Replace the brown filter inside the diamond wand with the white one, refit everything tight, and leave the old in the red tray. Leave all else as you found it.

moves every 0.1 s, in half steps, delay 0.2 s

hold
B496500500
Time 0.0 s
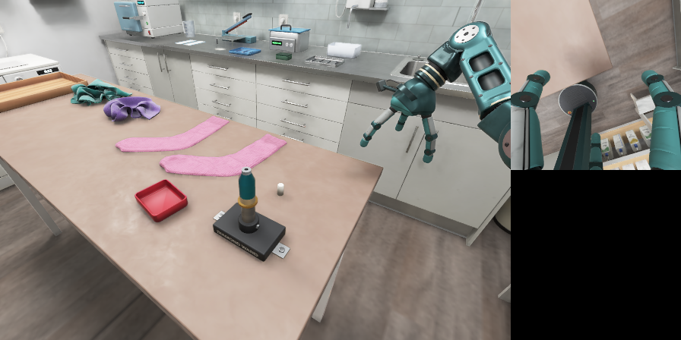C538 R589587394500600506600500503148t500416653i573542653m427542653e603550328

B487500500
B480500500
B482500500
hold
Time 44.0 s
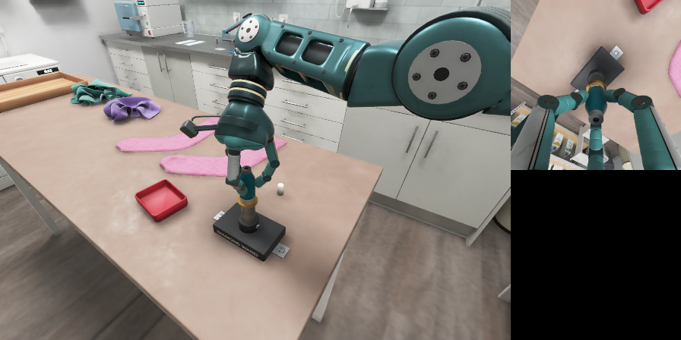C538 R492580345500600499540500592025t500479652i519511652m483510652e546519314

Rt500504499i494496498m505497498
R497498497501506499500t500499500i501500500m499500500
R497498497501508499500t500499500i501501500
R499500499501508501500t500498500i501501500m499501500
R499500499501510501500t500498499i501501499m499501499
R500502500500518500500t500496500i504502500m496502500
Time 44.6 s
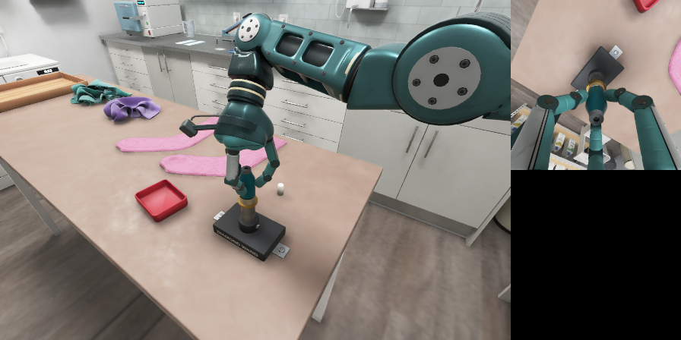C538 R492579345501600500543500590030t500477652i521512653m481511653e546522314

R500502500500544500500t500496500m495503500
R501502501500570500500
R503500500500590500500m498501500
R501500499501604499500t500499500
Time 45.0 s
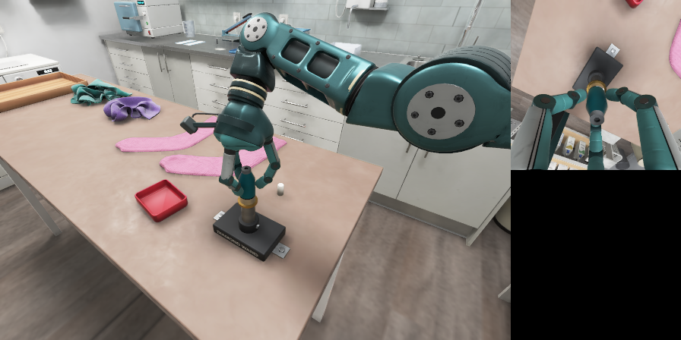C538 R492579345500600500564500577038t500473652i524514653m477514652e549535311

R500500497500610500500
R499500499500610500500
R499500499500610500500
R499500499501604501500
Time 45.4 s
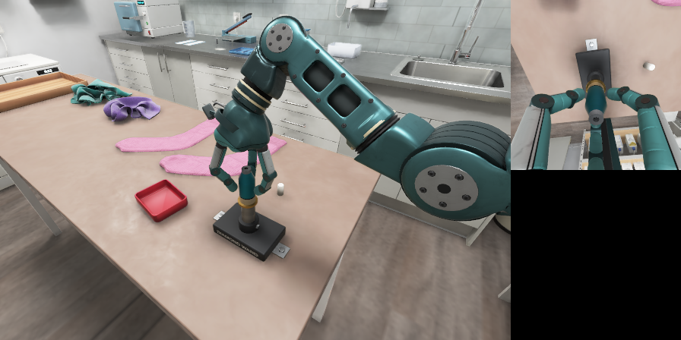C538 R492579345500600500600500510040t500472652i525514653m475514652e553549304

R499498499501564501500
R499498499501522499500
hold
hold
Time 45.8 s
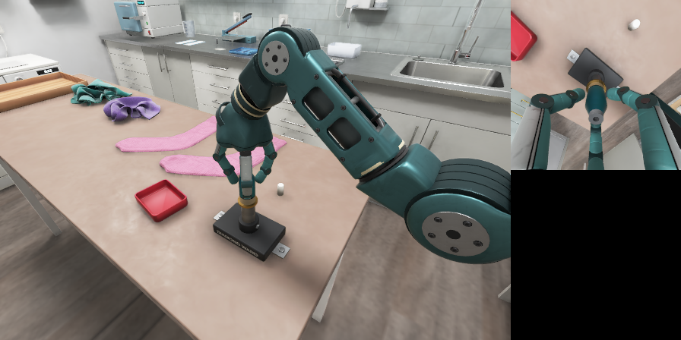C538 R492579345500600500588500452040t500472652i525514653m475514652e552553299

R501502501500496500500t500502500i497498500m502499500
R500502500500494500500t500504500i495497500m504498500
R501500499500494500500t500504500
R501498499500494500500t500504500i495497500m504498500
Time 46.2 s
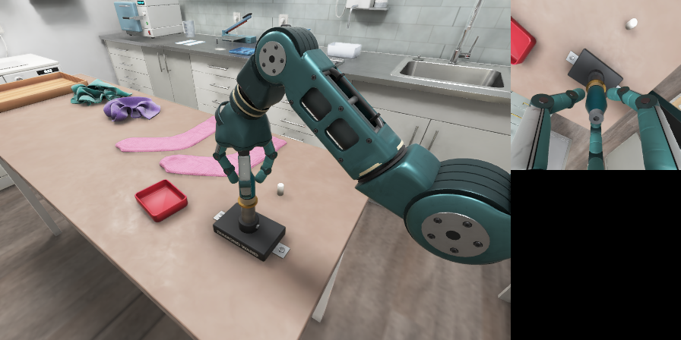C538 R492579345500600500588500453038t500473652i524514653m476514652e552553299

R500500500500494500500t500504500i495497500m504497500
R500500500500486500500t500499500i499500499m504498500
R500500500500458500500t500499500i500500499m504497500
R500500500499428499500t500502499i497498498m501499499
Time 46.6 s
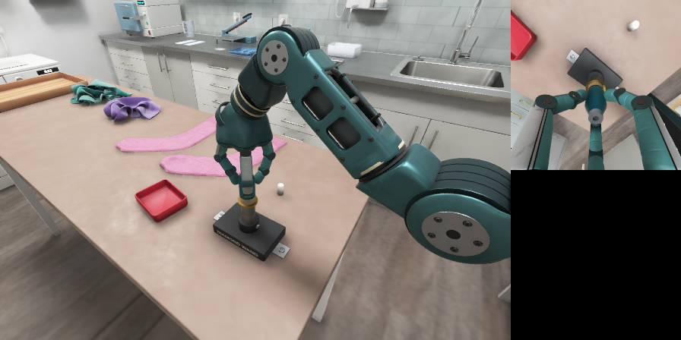C538 R492579345500600500591500458029t500477653i520511653m481511653e552552299

R500498500497406500500t500509497i488493495m509495495
R500498503499394501500t500515494i480488490m517490490
R499496501499390501500t500519492i475486487m521488488
R497496500499392501500t500518492
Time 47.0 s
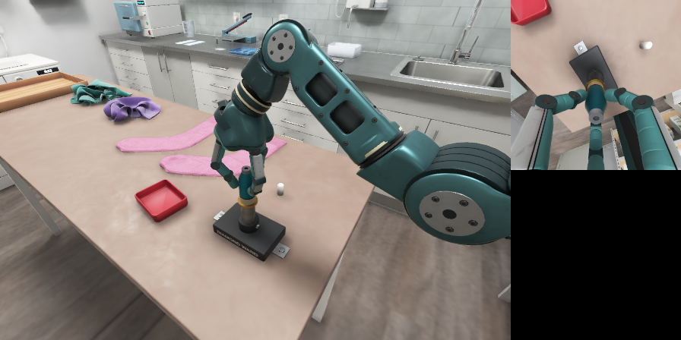C538 R493579345501600500597499524027t500477652i519511652m483510652e553546306

R496496499499412501500
R496494499499432501500m519489489
R496494499500442500500
R496494499500450500500
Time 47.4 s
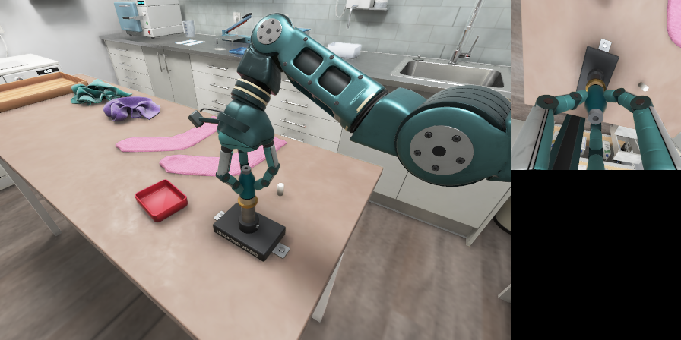C538 R493579345500600500561500579026t500477652i519511653m483510652e549531312

R497494497501470501500
R496494496501490501500
hold
hold
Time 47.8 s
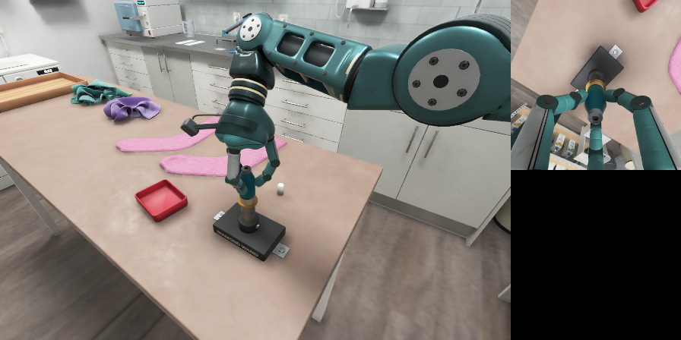C538 R493579345500600500541500591026t500477652i519511653m483510652e546521314

R496498496t500513495i483490491m514492493
R496500496501504499500t500504499i495497498m504498498
R496500496501506499500t500499500i501500500m499500500
R496500496500508500500t500499500i501501500m499501500
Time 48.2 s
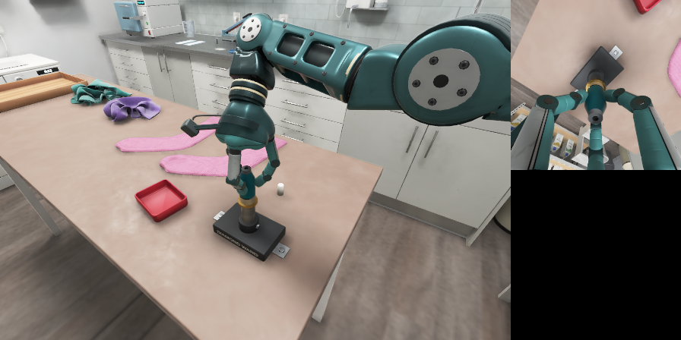C538 R493579345500600500541500591027t500477652i519511653m483510652e546521314

R497500497500512500500t500498500i501501500m499501500
R499502499501520499500t500497500i501501500m499501500
R500502500501544499500t500495499i504502499m496502499
R500502500500570500500t500497499m495503499
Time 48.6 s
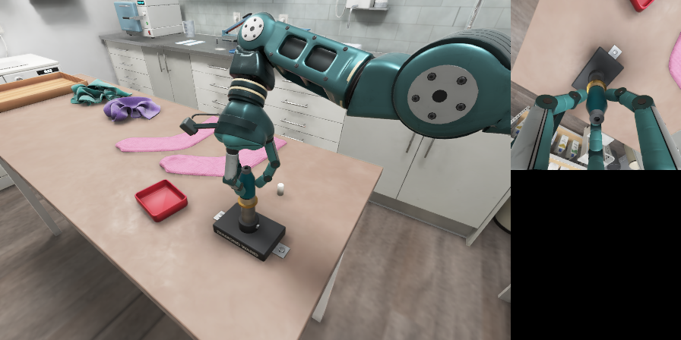C538 R492579345500600500550500587032t500475653i522513653m480512653e547526313

R500500500500590500500t500498500
R503500500500604500500i501501500m498501501
R501500499500610500500
R500500497501610499500
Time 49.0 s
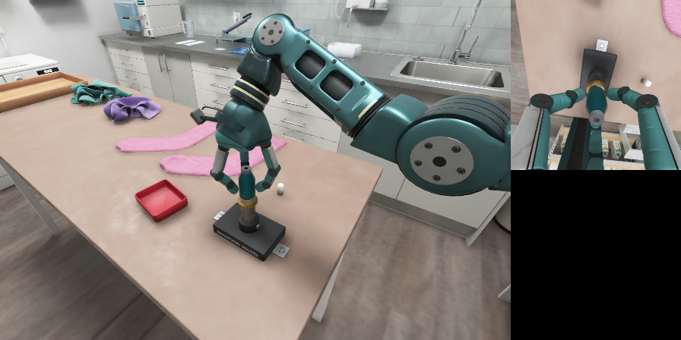C538 R492579345501600500592500540040t500472652i525514652m475514652e552543308

R497500497501610499500
R499500499501604501500
R499498499501564501500
hold
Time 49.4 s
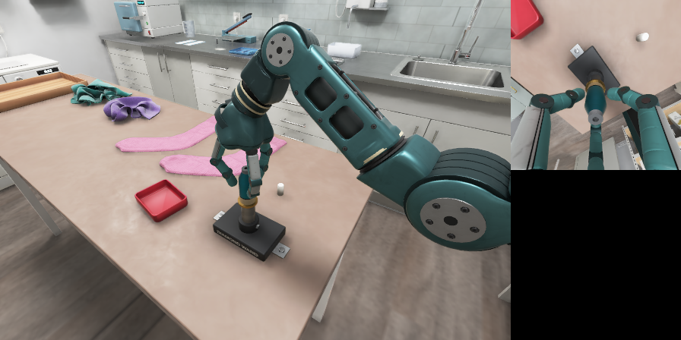C538 R492579345500600500589500455040t500472652i525514653m476514653e553552300

hold
R501502501500500500500
hold
Rt500503500i498499500m503498500
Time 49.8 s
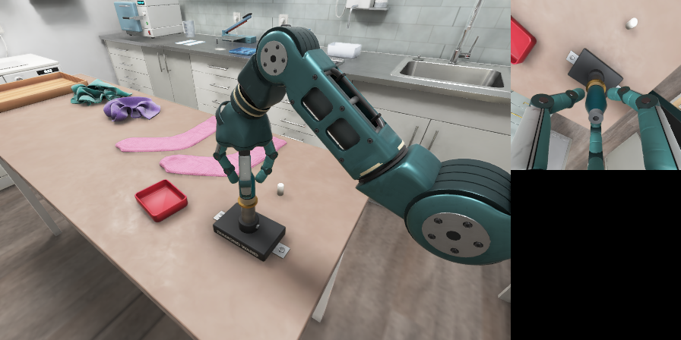C538 R492579345500600500588500452040t500472652i525514653m476514653e552553299

R499500499500498500500t500505500i496497500m505497500
R499500499500494500500
R500500500500494500500t500505500i496497500m505497500
R501500501500494500500t500505500i495497500m505497500
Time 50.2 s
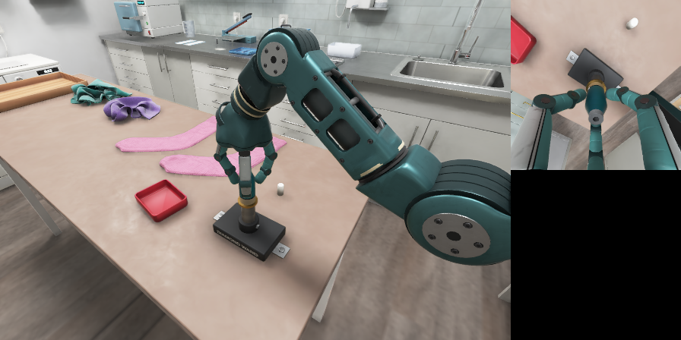C538 R492579345500600500589500454032t500476652i522513653m479512653e552553299

R501500501500492500500t500499500i499500500m505497500
R500500500499486499500t500503499i495497498m505497498
R500500500499458499500t500510495i487492493m513493492
R501498501500428500500t500514494i483490491m516491490
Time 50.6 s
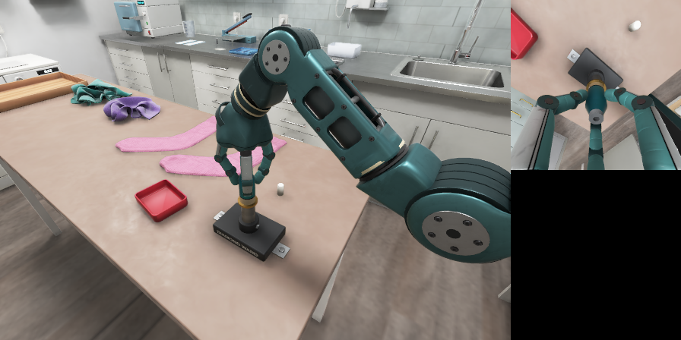C538 R492579345500600500592500460029t500476653i521512653m482510654e552552299

R500498503500406500500m514492492
R500496503500394500500t500514494i482489491m516491491
R500494503499390501500t500515493i480488489m518490490
R499494501499394501500t500517492i478487488m520488488
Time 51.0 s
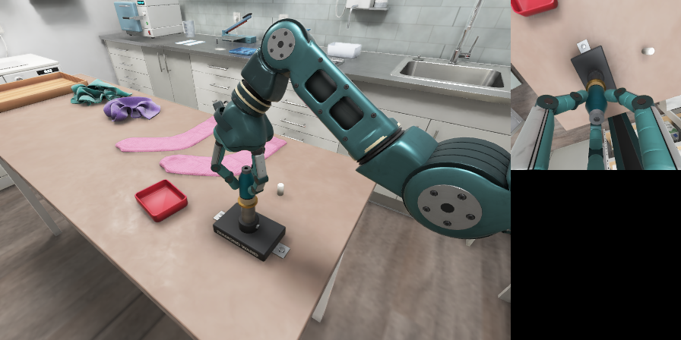C538 R492579344501600500597499524026t500478652i520512652m483510652e552546306

R497494500499412501500
R497494500499432501500
R496494502499442501500
R497492500500448500500
